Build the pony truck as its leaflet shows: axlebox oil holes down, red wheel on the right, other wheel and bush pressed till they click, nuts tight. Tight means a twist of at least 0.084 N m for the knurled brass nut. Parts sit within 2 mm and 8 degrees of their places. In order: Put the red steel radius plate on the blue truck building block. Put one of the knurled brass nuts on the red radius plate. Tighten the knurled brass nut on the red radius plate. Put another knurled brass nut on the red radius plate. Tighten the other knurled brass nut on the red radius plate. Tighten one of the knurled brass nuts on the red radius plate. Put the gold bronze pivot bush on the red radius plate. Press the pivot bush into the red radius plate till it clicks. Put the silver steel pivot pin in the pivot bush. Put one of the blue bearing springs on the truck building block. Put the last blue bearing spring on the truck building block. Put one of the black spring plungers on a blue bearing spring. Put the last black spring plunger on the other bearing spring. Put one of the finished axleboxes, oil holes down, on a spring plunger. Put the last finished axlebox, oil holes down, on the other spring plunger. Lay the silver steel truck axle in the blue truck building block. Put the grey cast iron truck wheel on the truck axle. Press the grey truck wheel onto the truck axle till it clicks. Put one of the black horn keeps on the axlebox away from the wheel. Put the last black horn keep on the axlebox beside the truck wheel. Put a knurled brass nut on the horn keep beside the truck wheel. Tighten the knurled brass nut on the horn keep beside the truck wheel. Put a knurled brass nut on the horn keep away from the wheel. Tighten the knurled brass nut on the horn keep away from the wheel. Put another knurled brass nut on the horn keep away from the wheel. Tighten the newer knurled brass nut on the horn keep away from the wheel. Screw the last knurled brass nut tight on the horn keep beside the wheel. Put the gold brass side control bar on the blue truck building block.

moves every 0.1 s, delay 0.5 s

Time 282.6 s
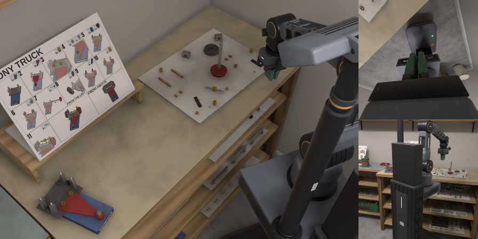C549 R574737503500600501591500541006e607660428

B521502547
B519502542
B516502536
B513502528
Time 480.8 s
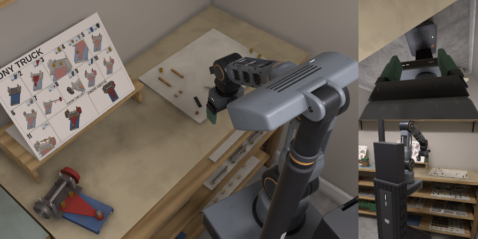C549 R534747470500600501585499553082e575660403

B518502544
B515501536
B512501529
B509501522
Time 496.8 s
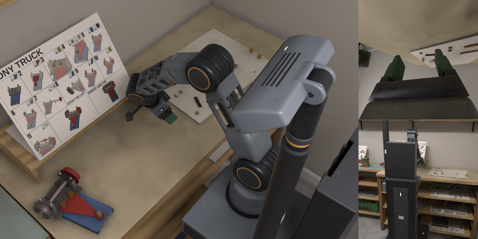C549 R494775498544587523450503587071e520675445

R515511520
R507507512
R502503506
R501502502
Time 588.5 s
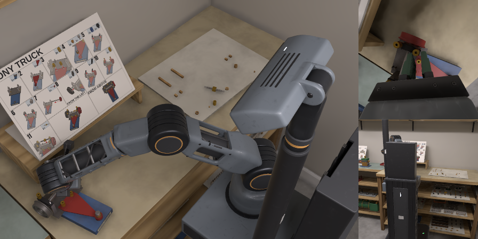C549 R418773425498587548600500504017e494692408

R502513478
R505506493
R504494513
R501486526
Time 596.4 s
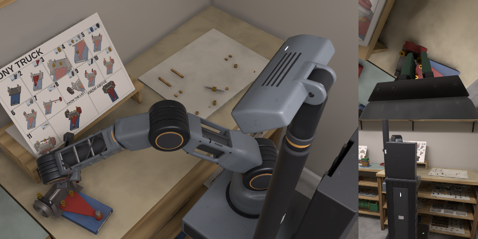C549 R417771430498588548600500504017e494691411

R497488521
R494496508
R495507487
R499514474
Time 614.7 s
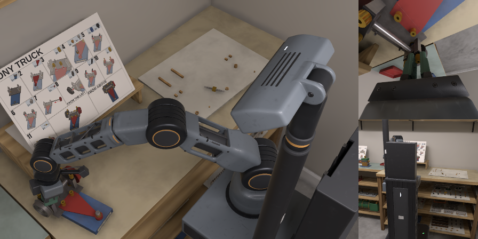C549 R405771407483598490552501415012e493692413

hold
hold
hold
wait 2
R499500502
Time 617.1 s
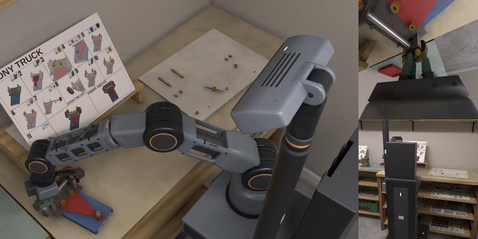C549 R402771405482598490552501414016e491695413

R475494486
R481494485
R498498491
R517503503
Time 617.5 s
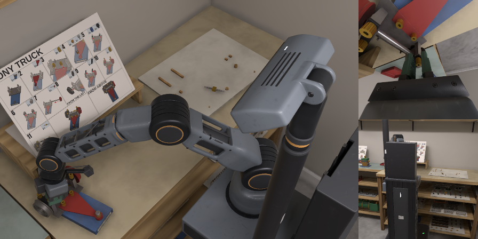C549 R409772409482598490552501414016e495689414

R526506513
R520505514
R505502509
R485498497
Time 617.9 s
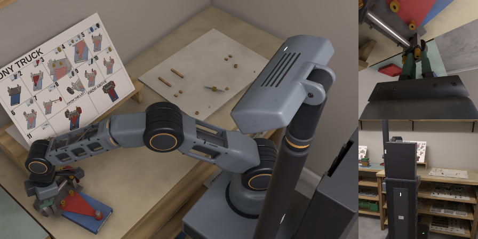C549 R401771405482598490552501414016e491695413

R475495487
R481495485
R497498491
R517502503
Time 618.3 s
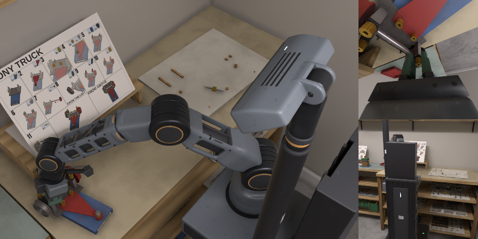C549 R408772409482598490552501414016e495689414

R526505513
R520505514
R504503509
R485498497
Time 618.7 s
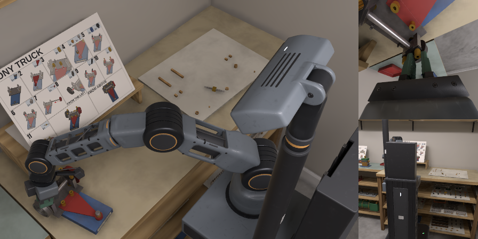C549 R402771405482598490552501414016e491695413

R476494487
R482495485
R497498491
R516502503
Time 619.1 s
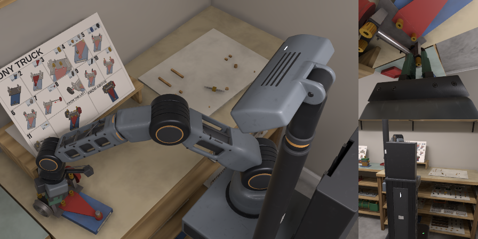C549 R409772409482598490552501414016e495689414

R526505512
R520505511
R506502505
R494500498
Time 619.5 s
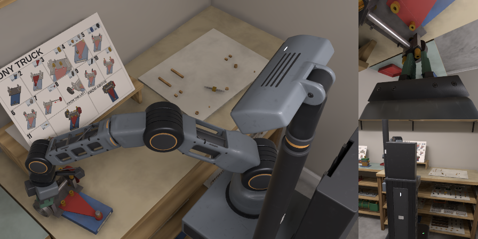C549 R402771405482598490552501414016e491695413

R490498495
R493498495
R497500498
hold
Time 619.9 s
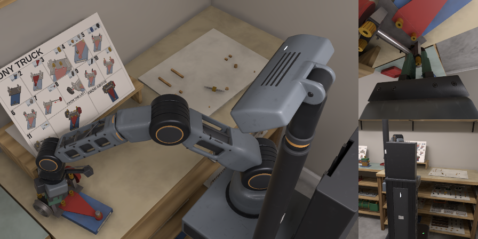C549 R408772409481598490552501414016e495689414

hold
hold
R499500502
R497499503
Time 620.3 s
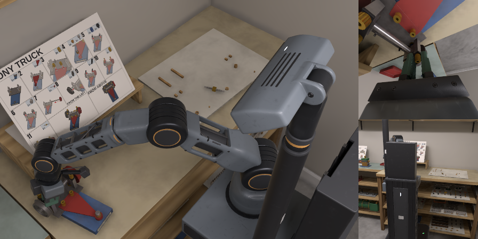C549 R405771407482598490552501414016e493692413

R491498499
R487497494
R491498492
R501499493
R516502503
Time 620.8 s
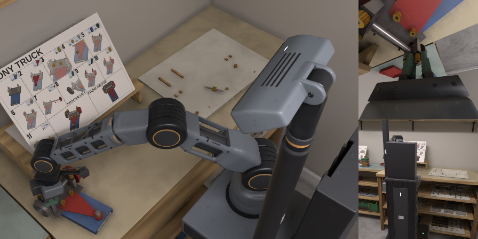C549 R405772407482598490552501414016e493692414

R525505513
R520505514
R504503509
R485498497
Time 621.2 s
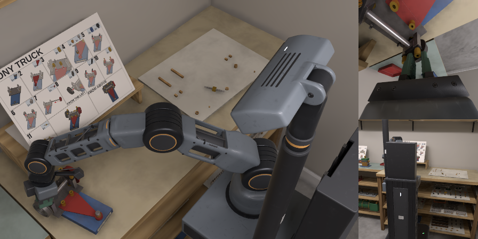C549 R401771405482598490552500414016e491695413

R475494487
R481495486
R497498491
R516502503
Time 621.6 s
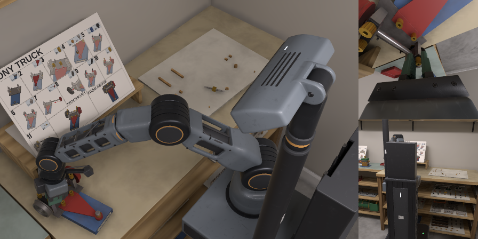C549 R408772409482598490552501414016e495689414

R526505513
R520506514
R505502509
R485497498
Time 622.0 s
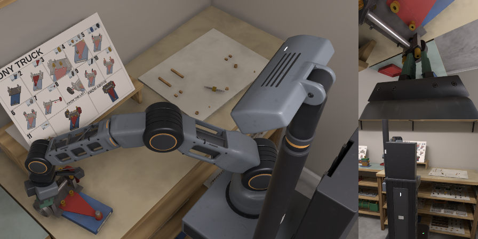C549 R401771405482598490552500414016e491695413

R475494487
R481495485
R496499491
R516503503
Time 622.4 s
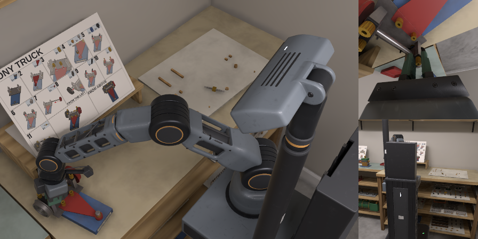C549 R408772409481598490552501414016e495689414

R526505512
R521505512
R506502506
R494499498
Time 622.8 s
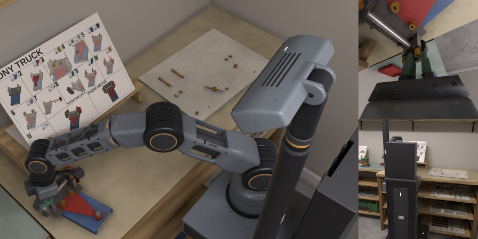C549 R402771405483598490552500414016e491695413

R489497494
R492498495
hold
hold
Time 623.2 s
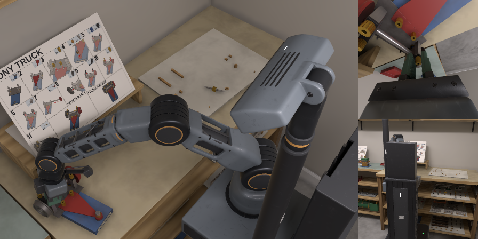C549 R408772409482598490552501414016e495690414

hold
hold
R499500502
R497499503
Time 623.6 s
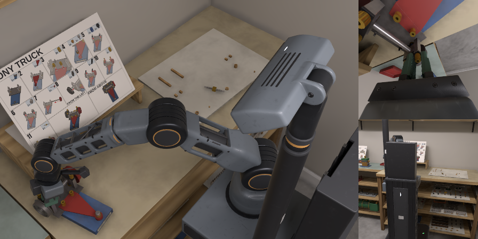C549 R405772407482598490552501414016e493692413

R492498499
R488497494
R492498492
R501499493
R516503503
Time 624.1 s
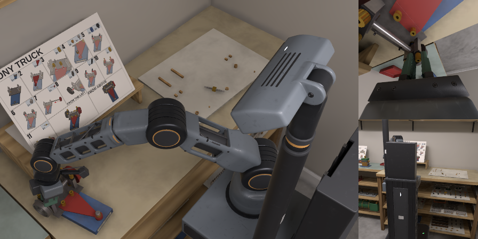C549 R405771407482598490552501414016e493692414

R526506513
R521505514
R505502509
R485497497
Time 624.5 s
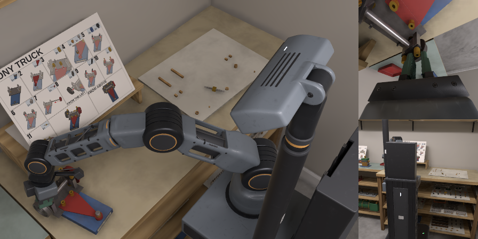C549 R402771405482598490552500414016e491695413

R475495487
R481495486
R496498491
R516502503
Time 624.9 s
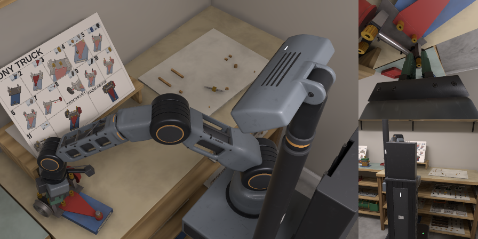C549 R409772409482598490552501414016e495689414

R526506513
R520505514
R505502509
R485497497
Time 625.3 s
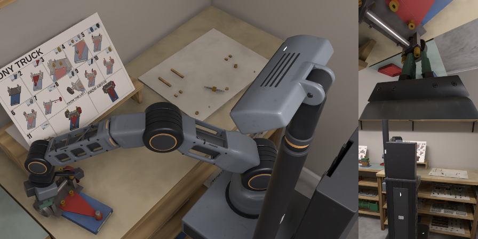C549 R402771405482598490552501414016e491695413

R475495487
R480495485
R496498491
R516502503
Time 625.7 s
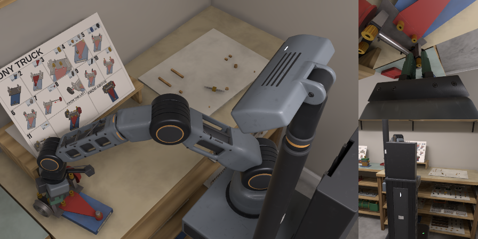C549 R409772409482598490552501414016e495689414

R526505512
R521505511
R506503506
R494500499
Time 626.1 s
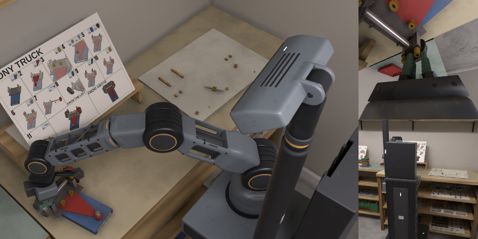C549 R402771405482598490552501414016e491695413

R489497495
R492498495
hold
hold
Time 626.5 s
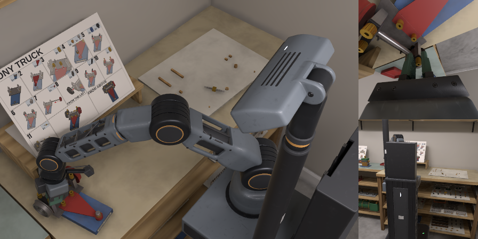C549 R409772409482598490552501414016e495689414

hold
hold
R500500500500495500500
R500499500500490500500
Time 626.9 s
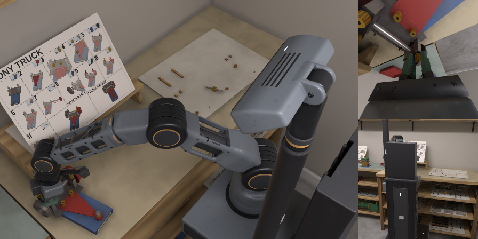C549 R405772407482598490552501414016e493692414

R500500500501484499500
R500500500501480499500
R500501500500477500500
R500500500499477500500
R501500500499481500500
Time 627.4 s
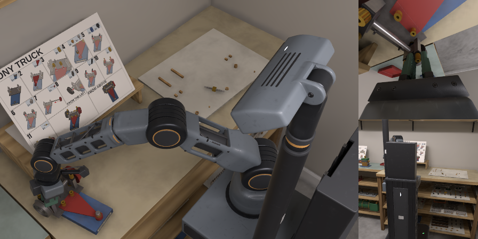C549 R405772407482598490554501416016e493692414

R500500500500487500484
hold
hold
hold
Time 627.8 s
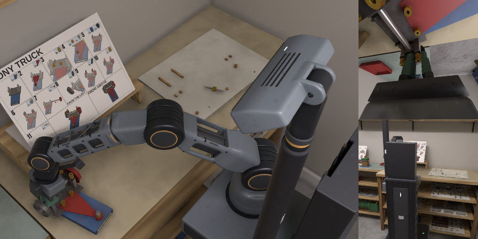C549 R405772407487598485578501437016e492694414

hold
hold
hold
R500500500500503500500
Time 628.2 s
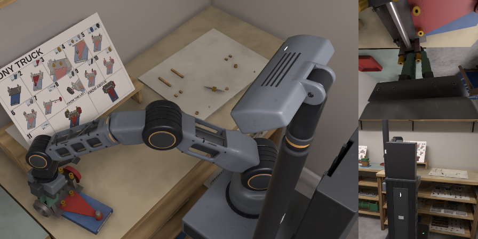C549 R405772407490598483587501450016e491696415

R500500500500507500500
R500500500500509501500
R500500500500508500500
R501500500500505500500
hold
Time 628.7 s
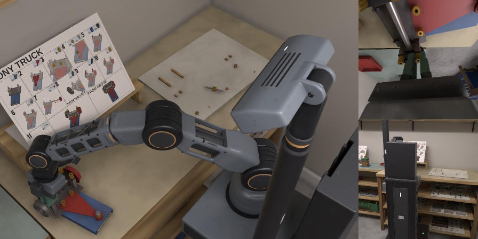C549 R405772407490598483586501450012e491696415

hold
R501500500500508500500
R500500500500514500500
R501500500500510500500
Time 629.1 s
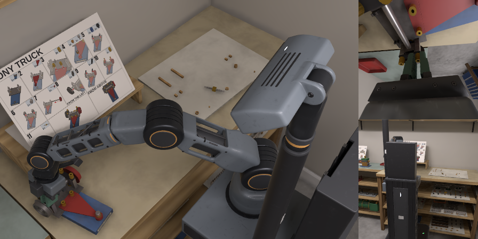C549 R405772407488598485581501441012e491695415

R501499500500504500500
hold
hold
R501499500500507500500
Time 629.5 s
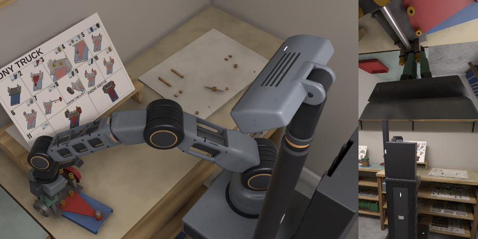C549 R405772407487598485578501437011e492694415

R501499500500513500500
R501499500500510500500
hold
hold
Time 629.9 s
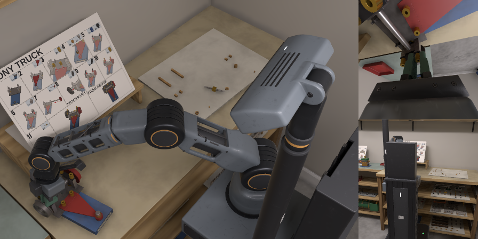C549 R405772407486598486572501430011e492693414

R500500500500508500500
R500500500500513500500
R501500500500510501500
hold
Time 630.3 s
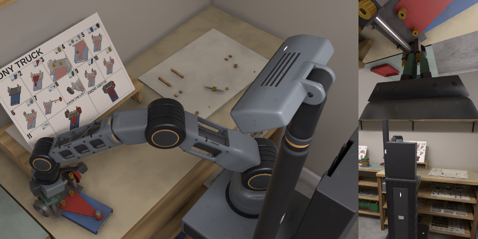C549 R405772407484598488563501422011e493693414

R501499500500501500500
hold
hold
R501500500500500499510
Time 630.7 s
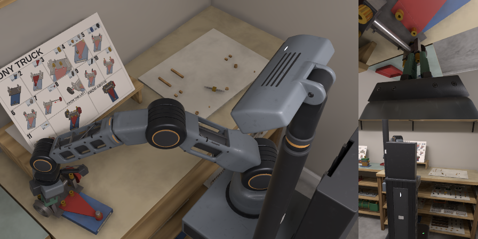C549 R405772407483598490555501417012e493693414

R501500500500500499505
hold
R501499500500500500500
R500499500
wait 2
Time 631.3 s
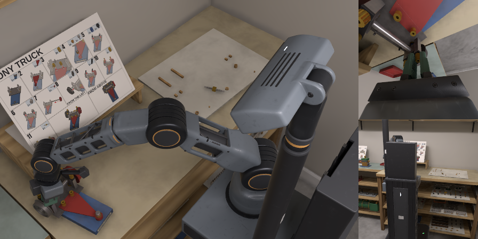C549 R405772407482598490552501415012e493692414

hold
hold
R500496500
R502491502
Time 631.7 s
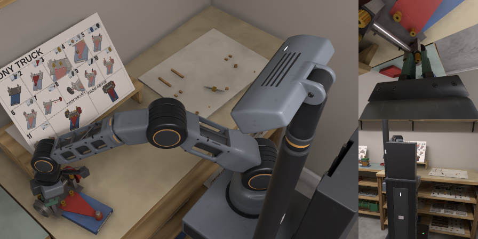C549 R405771407482598490552501415017e493692413

R507486508
R514485517500501499516
R526488529500504499500
R536493539500506498500
R544498546499508498500
R547501549499510497500
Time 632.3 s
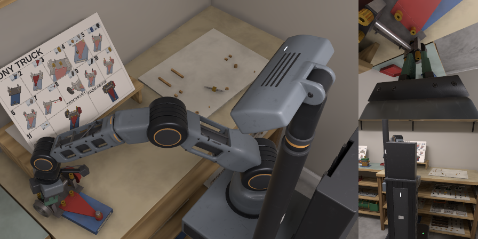C549 R406769408482598490552501415017e494691414

R549503550500511496500
R549503550500510496500
R548505550500510496500
R549505550500511497500
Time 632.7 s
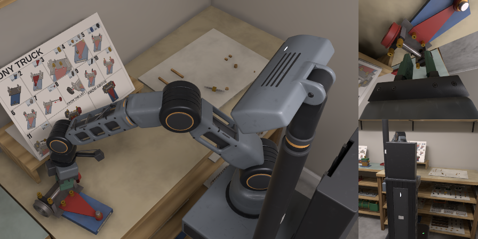C549 R418765421483598491547500412032e502682418

R549505550501511497500
R549505550501511496500
R548506549501511496500
R549507550501510497500
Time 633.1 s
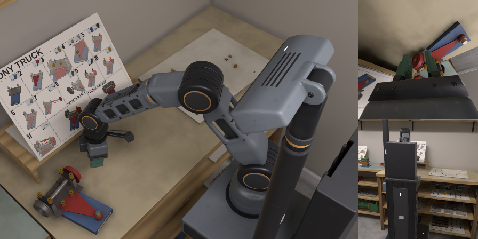C549 R438766441486599492533497406033e514673425

R549507550501510497500
R549507551501511497500
R548507550501511496500
R548508550501511496500
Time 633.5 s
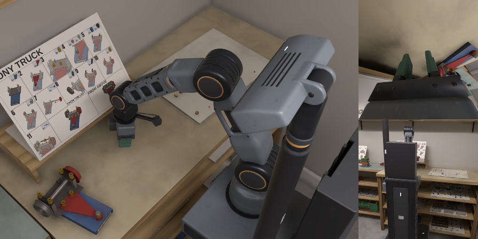C549 R459768462489599494517496402033e524669431

R548508551501511497500
R549508551501510497500
R549509551501510497500
R548510551502511497500
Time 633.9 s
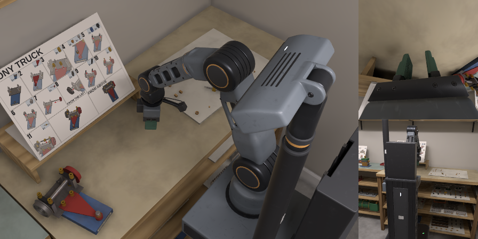C549 R480771483492600496502497400033e531668438

R547511551502511497500
R547511551502510497500
R544512550501508498500
R540513546501507498500
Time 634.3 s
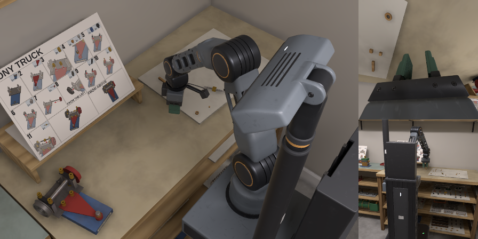C549 R500774503496600498486497401033e536670447

R533513539
R525512531
R515510522
R507507513
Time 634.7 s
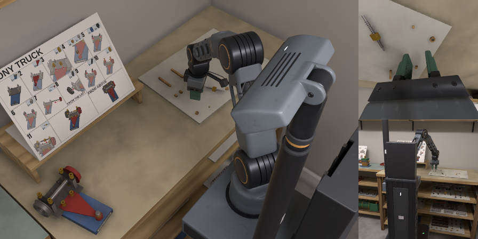C549 R520779524499600500472499404033e541675459

R502504506
hold
hold
hold
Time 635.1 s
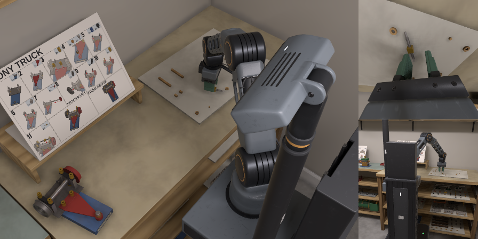C549 R533784538500600500467500406033e545683470

hold
R500502500
R500506500
R500509501500501500500
R500511501
R500509500
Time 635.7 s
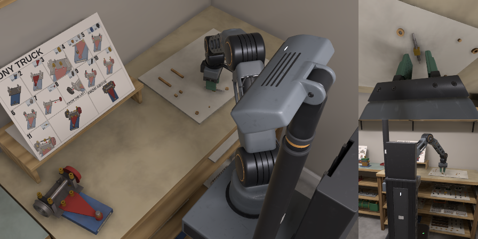C549 R534785541500600500467500406033e546686473

R500506500
hold
hold
R500500500501500500495
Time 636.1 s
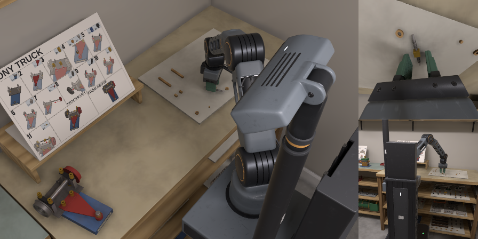C549 R534787541500600500467500406033e546687474

hold
hold
hold
R500499500500500500495
